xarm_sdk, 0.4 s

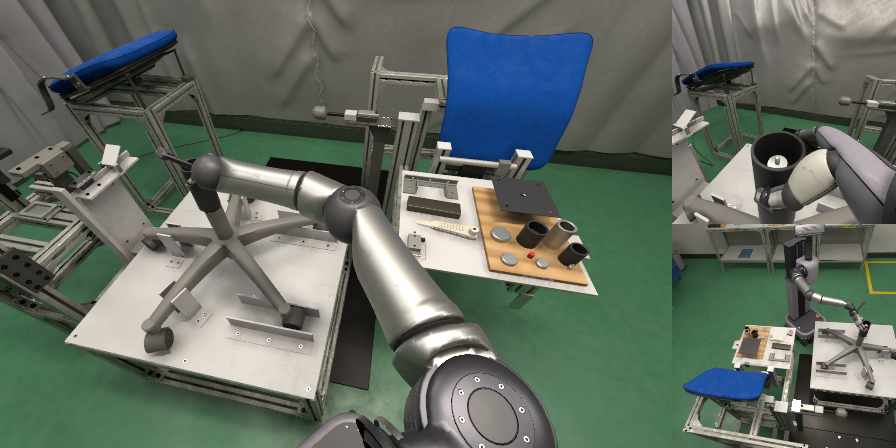R 767 -75 151, 56 49 -66, 66 -75 1, 53, tips 13 7 104, 18 72 105, 3 73 105, -11 70 102. Base. Head -35 48. Camera 116 -47 581, 55 -38 -74, -57 -82 0
arm.set_servo_cartesian([767.3, -74.7, 151.5, 179.2, -48.4, 42.0])
arm.set_gripper_position(560)
arm.move_thumb(12.7, 6.7, 104.5)
arm.move_index(17.8, 71.8, 105.4)
arm.move_middle(3.1, 72.9, 105.0)
arm.move_ring(-10.9, 69.6, 101.9)
base.move(0.0, 0.0, 0.0)
head.move(-35.1, 48.0)

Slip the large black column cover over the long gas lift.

arm.set_servo_cartesian([766.6, -74.5, 118.8, 179.2, -48.3, 41.9])
arm.set_gripper_position(404)
arm.move_thumb(12.8, 22.3, 103.3)
arm.move_index(17.4, 64.0, 105.0)
arm.move_middle(3.4, 68.3, 104.5)
arm.move_ring(-10.0, 66.9, 101.7)
